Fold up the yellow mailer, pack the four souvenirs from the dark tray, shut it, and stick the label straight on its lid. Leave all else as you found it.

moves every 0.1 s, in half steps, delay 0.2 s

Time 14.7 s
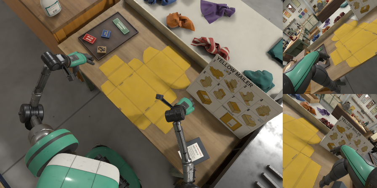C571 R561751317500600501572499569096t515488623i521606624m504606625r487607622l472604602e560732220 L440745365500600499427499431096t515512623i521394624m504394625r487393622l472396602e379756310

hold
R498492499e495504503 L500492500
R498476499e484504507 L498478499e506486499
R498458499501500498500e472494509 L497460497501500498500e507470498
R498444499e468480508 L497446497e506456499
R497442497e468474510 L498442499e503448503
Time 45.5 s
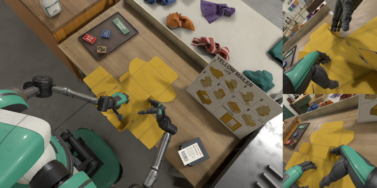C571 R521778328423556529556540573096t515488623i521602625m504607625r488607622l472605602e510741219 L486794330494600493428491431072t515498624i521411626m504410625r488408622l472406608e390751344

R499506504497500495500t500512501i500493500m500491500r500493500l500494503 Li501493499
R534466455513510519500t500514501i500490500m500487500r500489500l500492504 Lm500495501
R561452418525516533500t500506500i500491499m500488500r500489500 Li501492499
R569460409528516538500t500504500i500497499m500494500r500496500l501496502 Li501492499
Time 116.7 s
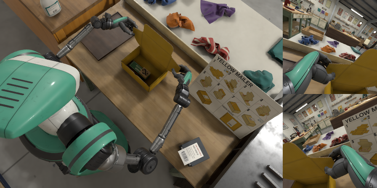C571 R562753374458547578588500548022t515528624i521565625m504565625r488565622l472566609e517751254 L505754430577547457451500413020t515471625i521436625m504436626r487435622l472434609e391757380

Rt499503500i500495500m500495500r500495500l500494500 L500500500t499495500i500506500m500506500r500505500l500506500
R500500500t500504500i500495500m500495500r500495500l500494500 Lt499495500i500506500m500506500r500505500l500506500
Rt500504500i500495500m500495500r500501500l500494500 Lt500495500i500506500m500506500r500505500l501506500
Rt500504500i500495500m500495500 Lt500498500m500502500r500501500
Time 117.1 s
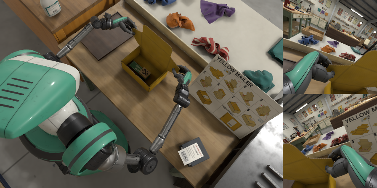C571 R562753373458547577588500548013t515532624i521560625m504559625r488559622l472559609e517751254 L505754430577547457451500413008t515465625i521442626m504443626r487441622l472441610e391757380

Rt500504500i500495500m500495500 Lt501492497i500503498m500502498r500502499l500504500
Rt500504500i500495500m500500499 Lt502484494i499506497m500503497r501503499
Rt500501500i500499500m500499500r500499500l500498500 Lt502480492i499508496m501505497
Rt501507497i500497498m500497498l500497500 Lm501506497r501504499
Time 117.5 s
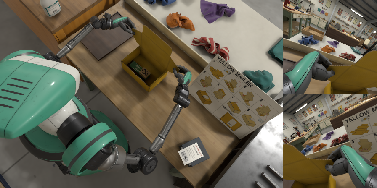C571 R562753373458547577588500548003t515536624i521554626m504554626r488560622l472553609e517751254 L505754430577547457451500413001t515463625i521448625m504446626r487443622l473448610e391757380

Rt501514494i499493496m501493497r500498499 Li500509496m501507497r500504498l501501500
Rt502518493i499491496m501493497r500497499
hold
Rm500493497 Le483488517
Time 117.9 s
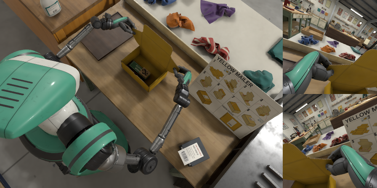C571 R562753374458547577588500548000t515539623i521552625m504554625r488559622l472551609e516751254 L505754430577547457451500413000t515461624i521449625m504447625r488444622l472449610e391757380

Ri500490496m500492496l500499500 Le469476532
L499496502e464470538
Rr500499500 L500496500e467468538
R488500493499512502500 L493500489499488502500e462484515
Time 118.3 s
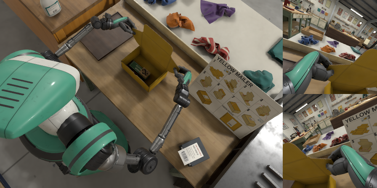C571 R562753374458547577588500548000t515540623i521552625m504554626r488557621l472550609e516751254 L505755430577547457451500413000t515461624i522449624m505447625r487445621l473450610e388755382

R468502482499532502500 L481502466499468502500e462520467
R448502476502548501500 L473504447498452499500e481560412
R437502479503556500500i498491496r500498499 L478504435500444497500e513580374
R434502490504560501500 L486508435500440497500e539576357
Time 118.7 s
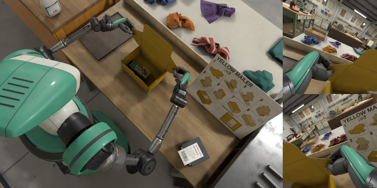C571 R560753372465547581592500540000t516540623i522552625m504553625r488557621l473549609e513753252 L504755429580548465460500408000t515461624i522449624m505447625r487445621l473450610e381752385

R435504504504560501500e355556560 L498510436498438496500e550556365
R437506514504560501500e377534562 L509512438498438496500e556534383
R437506524504560501500e404516564 L521514440500440497500e564520408
R440508526507552498500e433506551 L524516442499448494500i498510496m500504498e553510435
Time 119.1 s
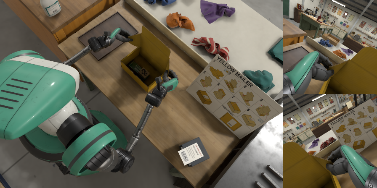C571 R550754369500545589600500500000t516539623i521552625m504553625r488555620l473549609e487767257 L500755418589545500499500400000t516461624i522448625m505448625r488447620l473450610e386766359

R445516523514532496500t500517493m500495498e461502520 L521526445502466488500i498509497e522504464
R449530512521514494500e486502479 L512538450505484481500e483502489
R453546498525502492500e509502445 L495552455508498478500e447500511
R459556487525496492500t499515494m501490495e525498428 L484562466508504478500t499491497i499508497m500505498e432496520
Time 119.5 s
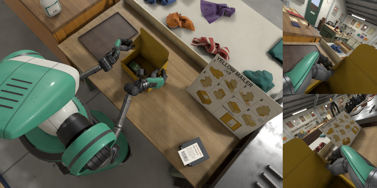C571 R540755371532540586594499465000t517539624i521555626m504553625r488555620l473549609e473769265 L503756408586540532535500406000t517461624i521445626m504447625r488448620l473450610e395769345

R472562480523492493500e524494429 L476566478506506479500t500499500i500503499m500503499e437494511
R485556483517492495500e512494448 L479558491503506484500t500501500i500502499m500502499r500499500l500499500e452494502
R495534491508492499500t502514495i499483494 L487534500t501502500i500502499m500501499r500498500l500498500
R501516496500492503500 L493516502498504499500t501502500i500501499m500499499r500497500l496496501
